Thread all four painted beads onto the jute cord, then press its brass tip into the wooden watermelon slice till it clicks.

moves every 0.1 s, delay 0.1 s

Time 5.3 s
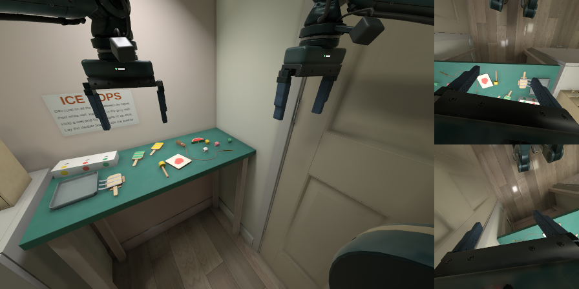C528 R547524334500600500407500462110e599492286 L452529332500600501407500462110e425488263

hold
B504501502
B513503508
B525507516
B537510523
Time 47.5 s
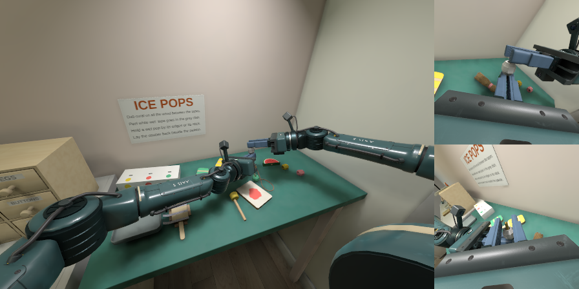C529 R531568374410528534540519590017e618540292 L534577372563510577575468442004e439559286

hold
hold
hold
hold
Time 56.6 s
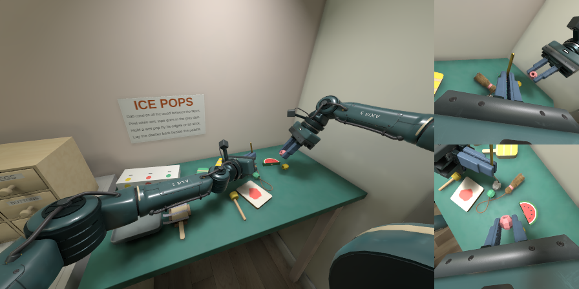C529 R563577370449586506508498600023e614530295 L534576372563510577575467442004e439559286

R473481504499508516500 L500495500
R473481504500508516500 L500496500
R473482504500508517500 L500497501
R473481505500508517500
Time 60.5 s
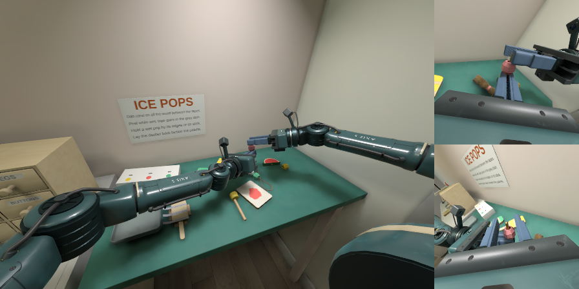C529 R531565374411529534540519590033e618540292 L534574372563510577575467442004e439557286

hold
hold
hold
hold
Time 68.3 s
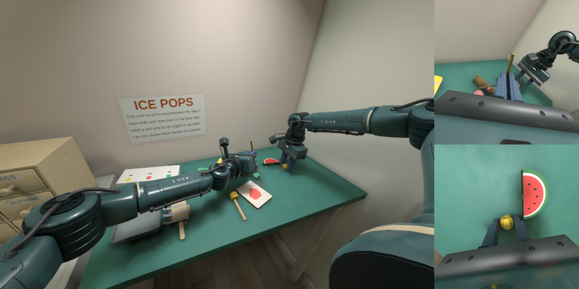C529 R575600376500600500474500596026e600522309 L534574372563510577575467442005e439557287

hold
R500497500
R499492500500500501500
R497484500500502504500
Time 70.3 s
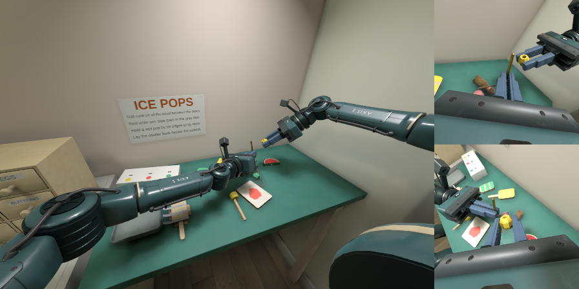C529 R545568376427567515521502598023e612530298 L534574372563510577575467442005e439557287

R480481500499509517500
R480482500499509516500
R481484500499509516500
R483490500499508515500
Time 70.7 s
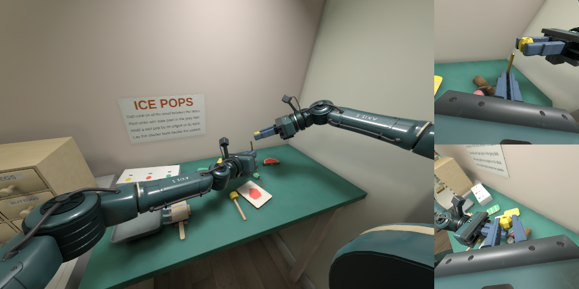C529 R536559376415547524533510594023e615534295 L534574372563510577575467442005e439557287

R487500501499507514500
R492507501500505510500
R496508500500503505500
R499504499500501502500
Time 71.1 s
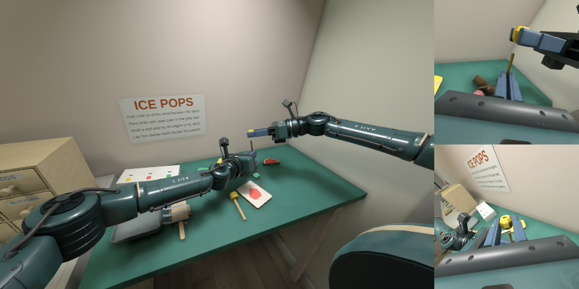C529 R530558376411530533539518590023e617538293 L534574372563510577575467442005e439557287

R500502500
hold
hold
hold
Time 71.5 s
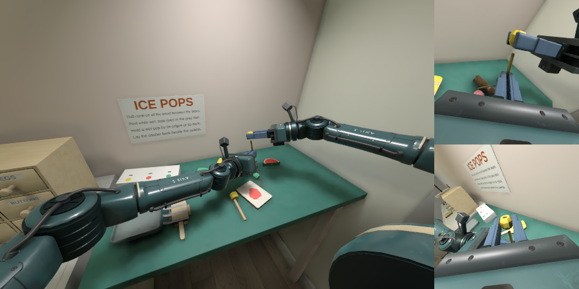C529 R529560376410528534540519590023e617539293 L534574372563510577575467442005e439557287

hold
R500502500
R500504499
R500507498
R501508498
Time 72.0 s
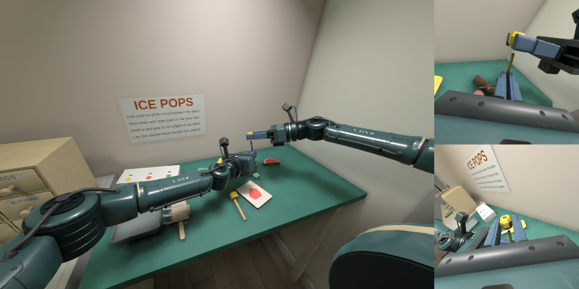C529 R529560376410529534540519590023e617539293 L534574372563510577575467442005e439557287

R502510498
R502511497
R502511496
R502510497
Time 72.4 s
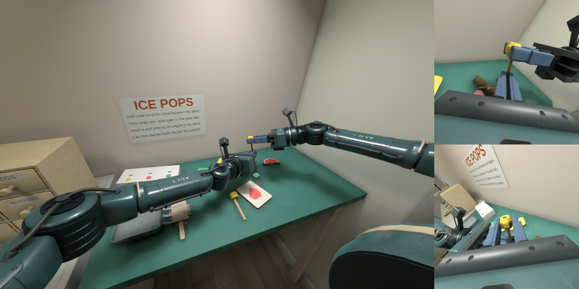C529 R530564375410529534540519590023e618540292 L534574372563510577575467442005e439557287

R502506499
hold
R500500500
hold
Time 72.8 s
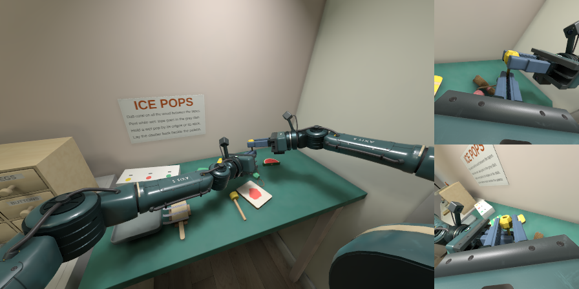C529 R531567374410529534540519590023e618541292 L534574372563510577575467442005e439557286

R500500500500500500510
R500499500
R500497500
R500495501
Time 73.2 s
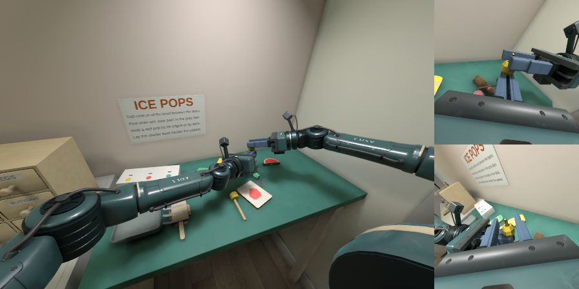C529 R531567374410529534540519590033e618541292 L534574372563510577575467442005e439557287

R500494501
R500495501
hold
hold
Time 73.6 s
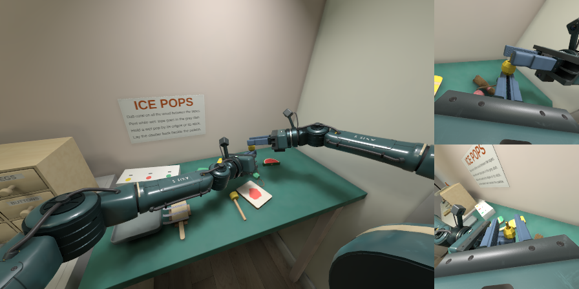C529 R531565374410529534540519590033e618541292 L534574372563510577575467442005e439557287

hold
R500500500500500500467
hold
hold
hold
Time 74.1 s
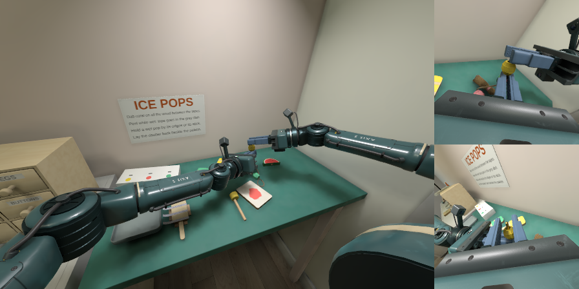C529 R531565374410529534540519590018e618541292 L534574372563510577575467442005e439557287

hold
hold
hold
hold
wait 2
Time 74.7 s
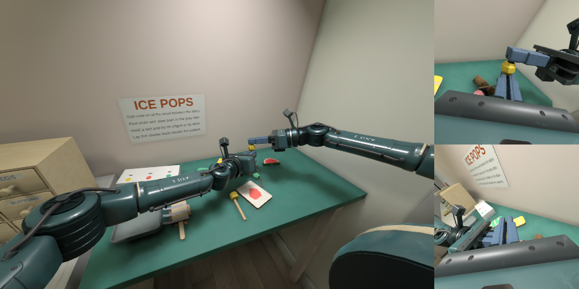C529 R531565374410529534540518590004e618541292 L534574372563510577575467442005e439557287

L500500500500500500533
hold
hold
hold
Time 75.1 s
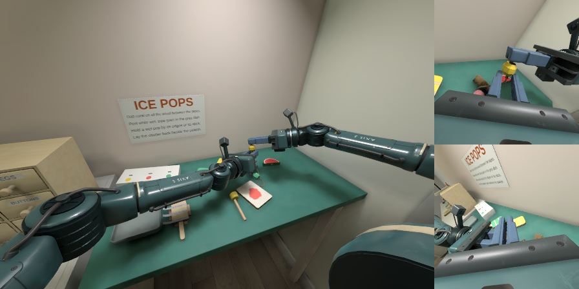C529 R531565374410529534540519590004e618541292 L534574372563510577575467442024e439557287

hold
hold
hold
hold
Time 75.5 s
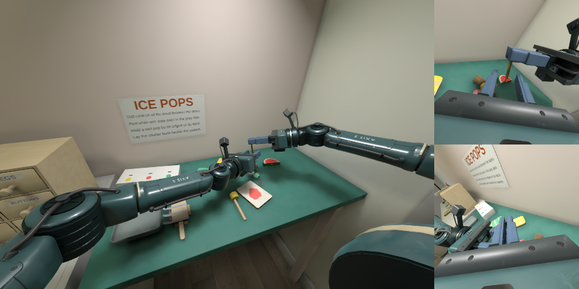C529 R531565374410529534540519590004e618541292 L534574372563510577575467442038e439557287

hold
hold
L500500500500500500463
hold
hold
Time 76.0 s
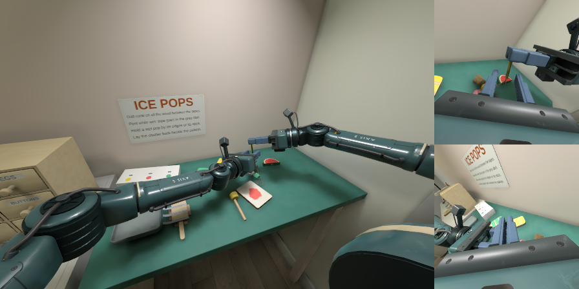C529 R531565374410529534540519590004e618541292 L534574372563510577575467442031e439557287

hold
hold
hold
hold
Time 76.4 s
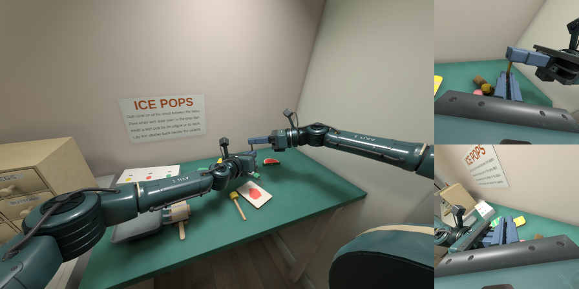C529 R531565374410529534540519590004e618541292 L534574372563510577575467443005e439557287

hold
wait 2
R500500500500500500540
R501498500500500500540
R504492500500500500540
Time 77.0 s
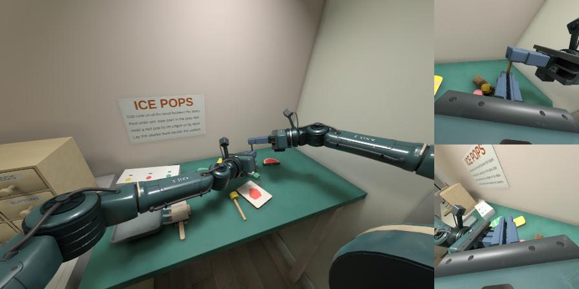C529 R531565374410529534540519590008e618541292 L534574372563510577575467442005e439557287

R507488501499500499540
R511489502496501497540
R515494504493502495540
R518503506490503492540
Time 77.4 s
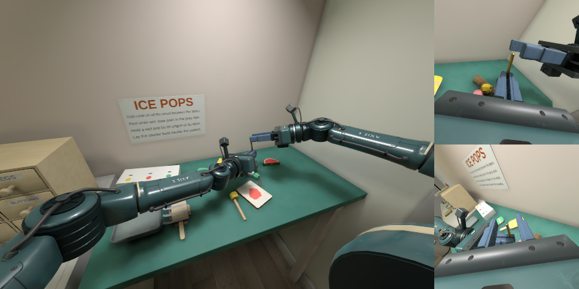C529 R534561375411531534541520589044e619541291 L534574372563510577575467442005e439557287

R520512507488504489540
R521515508487505488537
R521516508486505488500e495491508
R521516507486504488500
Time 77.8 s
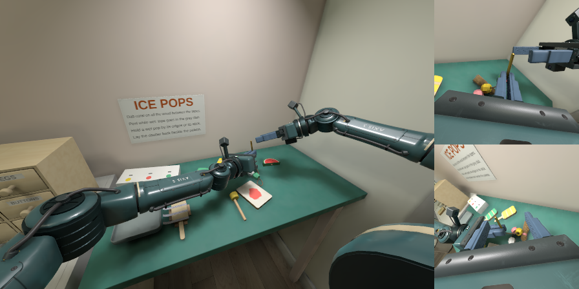C529 R542565378419549532550528582080e618538292 L534574372563510577575467442005e439557287

R521517507485504488500
R520515507486505488500
R517515506488507488500
R513515505489508488500
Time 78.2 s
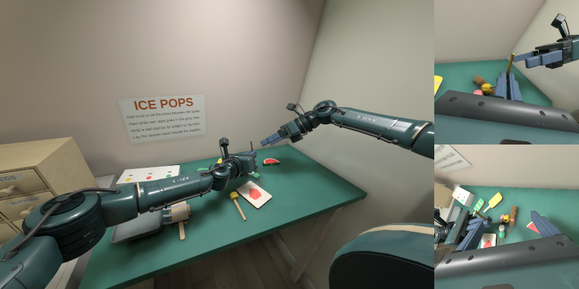C529 R551571381431569524561535571099e614533297 L534574372563510577575467442005e439557286

R510514503490509487500
R507513503491510487500
R506512502491510487500
R506513502491510487500
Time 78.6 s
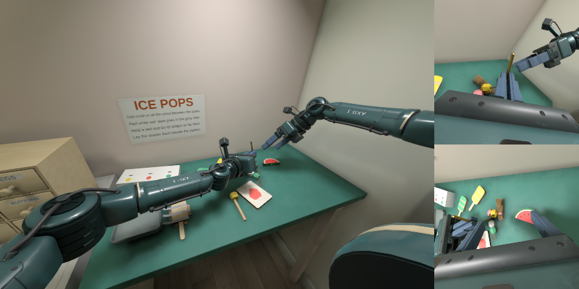C529 R556578382449583521576533556099e610527300 L534574372563510577575467442005e439557286

R506513502492511487500
R506513502492511486500
R506512502491510486500
R506512501491510487500
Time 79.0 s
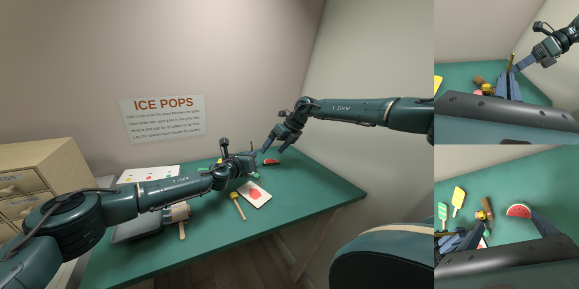C529 R559583383470594516589522539099e603519305 L534574372563510577575467442005e439557286

R506512501491511487500
R506511501492510488500
R505510501493509489500
R504508500494507491500
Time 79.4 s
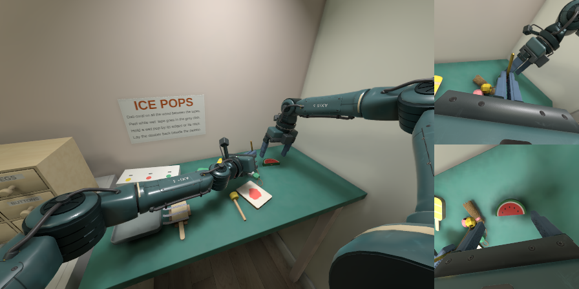C529 R562588384490599506597508523099e592515312 L534574372563510577575467442005e439557287

R503505500496504494500
R502502500498502497500
hold
hold
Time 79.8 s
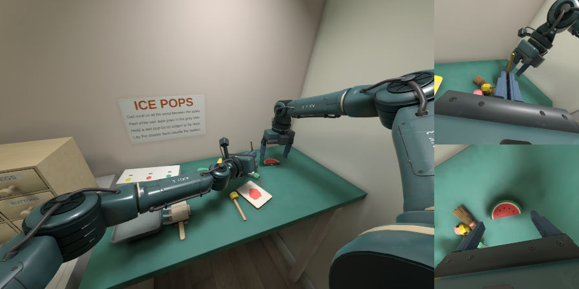C529 R563590384500600500599500515099e586514315 L534574372563510577575467442005e439557286

hold
hold
R499506500
R498512501
R499518501
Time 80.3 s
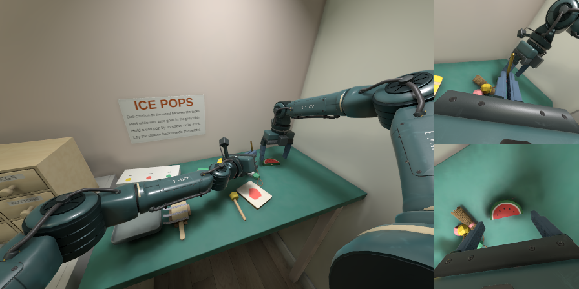C529 R563592384500600500599500515099e586514316 L534574372563510577575467442005e439557287

R499520501
R499517500
R500512500e502507502
R500506500
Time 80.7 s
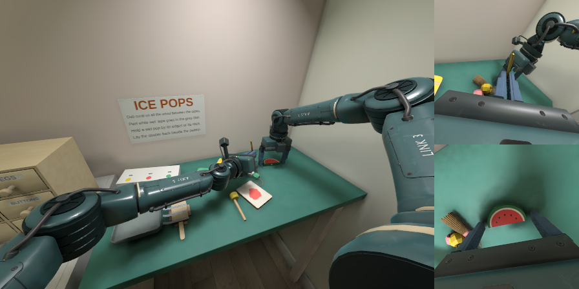C529 R562599384500600500599500515099e585517317 L534574372563510577575467442005e439557286

hold
hold
R500501500500500500460
R500501500500500500460
R499500500500500501460
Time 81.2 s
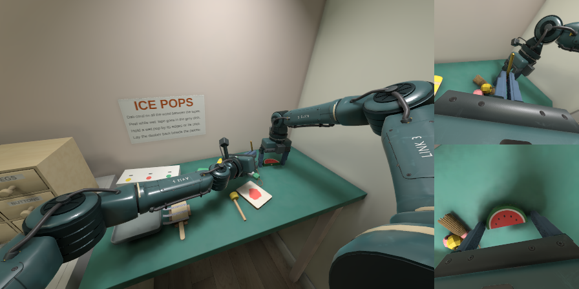C529 R563600384501600500599499515096e585518318 L534574372563510577575467442005e439557287

R499500500500500501460
R500500500500500501460
R500501500500500500490
R499498500501500500490
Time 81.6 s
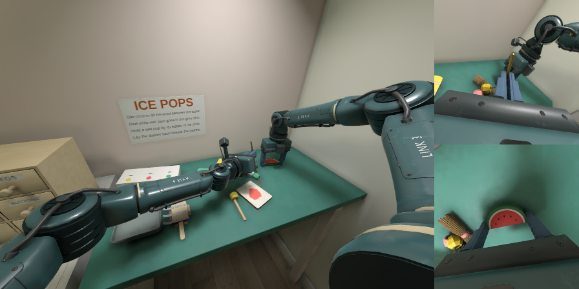C529 R563600384500600500599500515078e586518318 L534574372563510577575467442005e439557287

R499493500501499501490
R499484500503498504500
R497475500507495507500
R494471500510493509500
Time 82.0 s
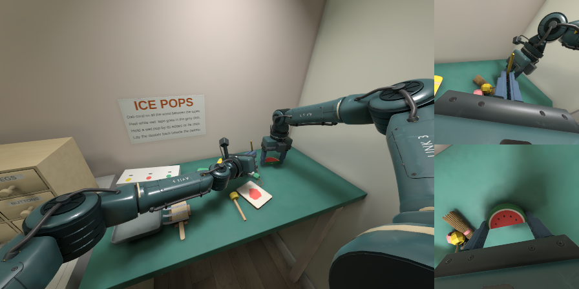C529 R562597384498600502599502516078e588517316 L534574372563510577575467442005e439557286

R492473499511492510500
R490477498511492511500
R490478497511491511500
R490477496512491512500
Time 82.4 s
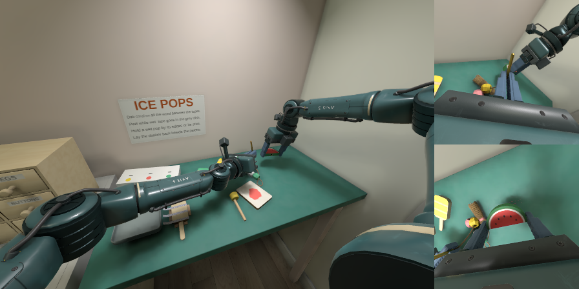C529 R559586384482597517595513529078e598516307 L534574372563510577575467442005e439557286

R490477496512491512500
R490477496512491512500
R490477497511491511500
R489478496511492511500
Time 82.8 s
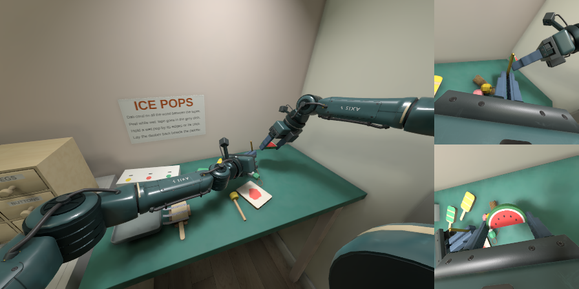C529 R554576382462588530587522544078e609521299 L534574372563510577575467442005e439557287

R487480496512491511500
R485483496512491511500
R483486495511491512500
R482488495511491512500
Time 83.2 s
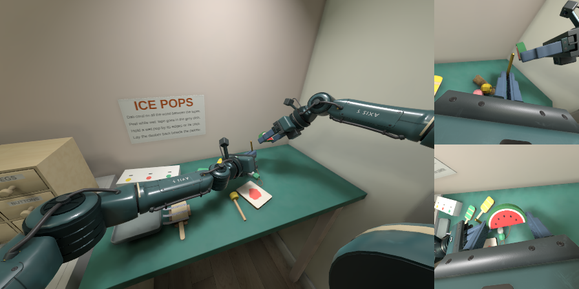C529 R549567380445574538576526560078e615529294 L534574372563510577575467442005e439557286

R482488495512491511500
R481488495512491511500
R481488494511490511500
R482489494511490511500
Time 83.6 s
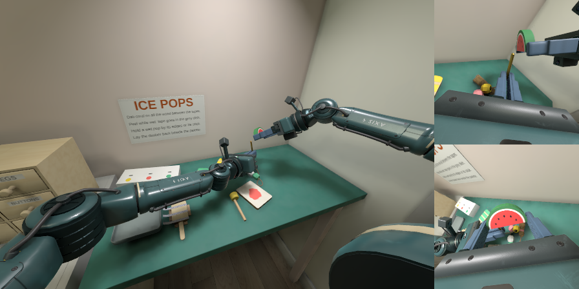C529 R540562378428556540562526574078e618536291 L534574372563510577575467442005e439557286

R482490494511490511500
R484495495511491511500
R487504497510492510500
R491508498507495507500
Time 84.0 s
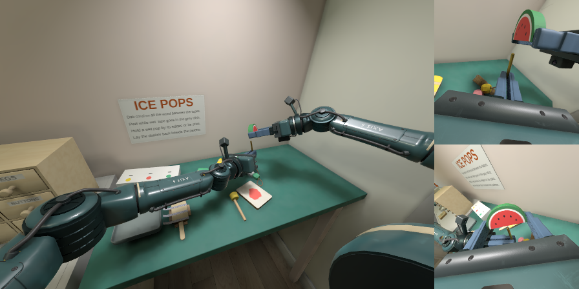C529 R533558376415537537546522586078e618539291 L534574372563510577575467442005e439557286

R495507499504497504500
R498504499
R500502500
hold
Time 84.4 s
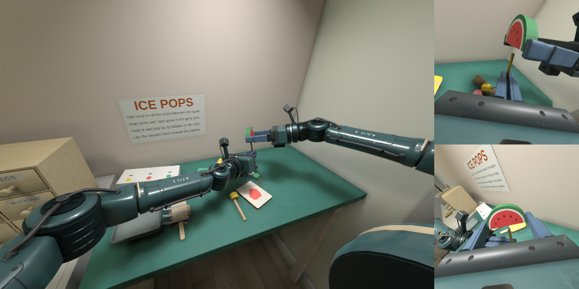C529 R530561375410528534540519590078e618539292 L534574372563510577575467442005e439557286

hold
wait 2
R501503499
R501506499
R501508498
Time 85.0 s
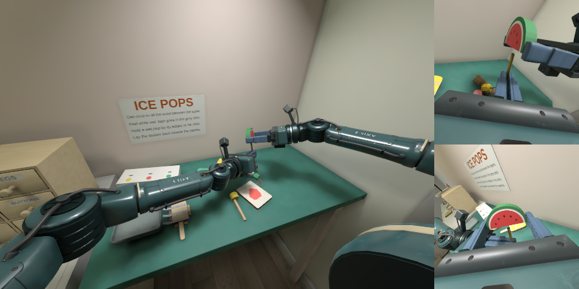C529 R530562375410528534540519590078e618539292 L534574372563510577575467442005e439557286

R502507498499500500500
R502507498
R502507498
R501507498
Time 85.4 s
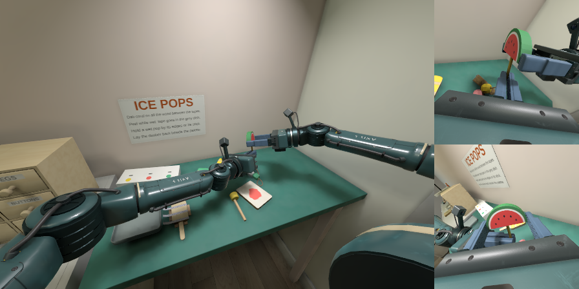C529 R531565374410529534540519590078e618541292 L534574372563510577575467442005e439557286

R501507498 L500499501
hold
hold
hold
R501506499 L499496502
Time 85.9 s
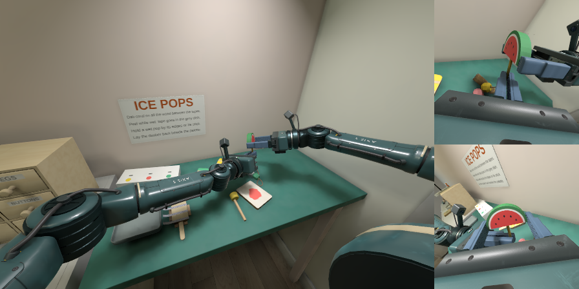C529 R531566374410528534540519590078e618541291 L534575372564511576575467442005e439557286

R501507498 L499494502
R501509498 L498493503
R501510497499500498500 L498492503
R502511497 L498491504502499499500
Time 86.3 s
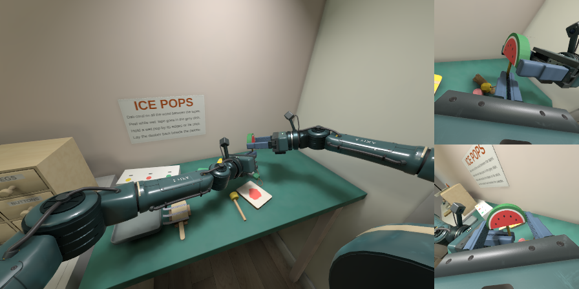C529 R532567374410527534540519590078e618542291 L534575372564511576575467442005e439556287

R502511497 L498490504
R501513496498499498500 L497489505
R501514496 L496488505
R501515496 L496487505
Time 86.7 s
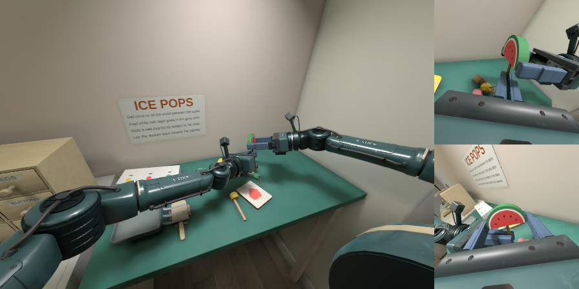C529 R532567374410526535541518590078e619542290 L535574372564512576575467442005e439555287

L496486506
R501514496497499496500
L496486506
R501515496
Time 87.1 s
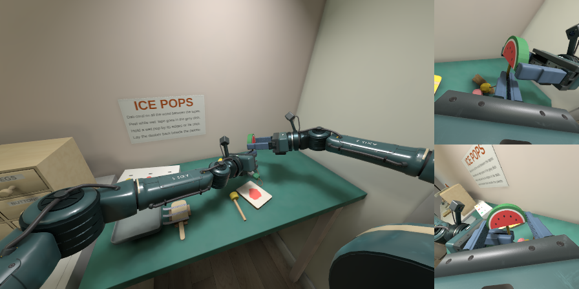C529 R532567374410527535541518589078e619543290 L535574372564512576574467442005e439554287

hold
hold
R501516496 L496486506504498498500
R502516495 L496485506
R502518495 L496485507
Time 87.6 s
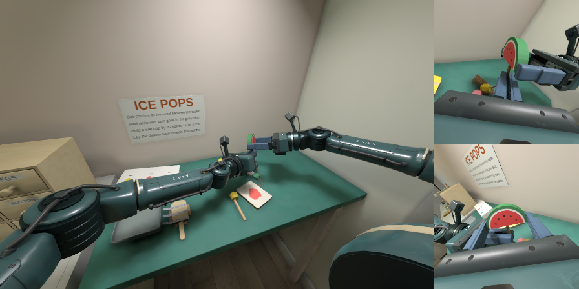C529 R532567373410527535541518589078e619542290 L534574372564511576574467442005e439555287

L495484507
L495484507
R501518495
hold
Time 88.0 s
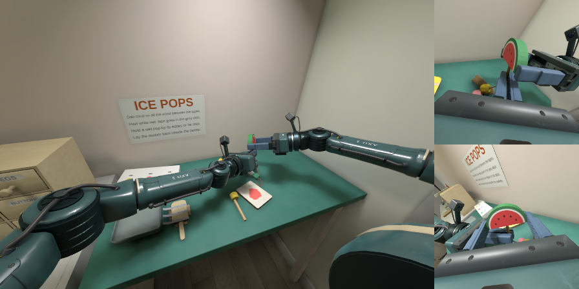C529 R532567373410526536541518589078e619543290 L535573372564512576574467442005e439554287

hold
R500513497 L496489505503498499500
R499509498498499498500 L497494504502498499500
R499504500 L498499502501499500500
R498500501499499499500 L500503500
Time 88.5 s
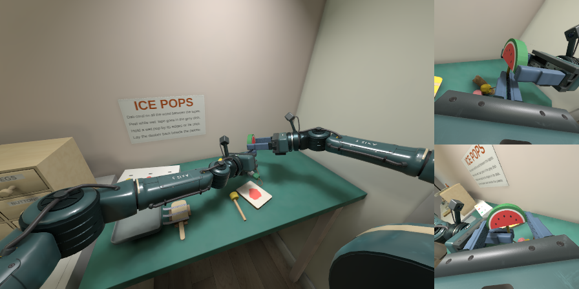C529 R532567373410527535541519589078e619542290 L534574372564512576575467442005e439554287

R498498501 L500503500
L501503499
R500497501500501501500
hold
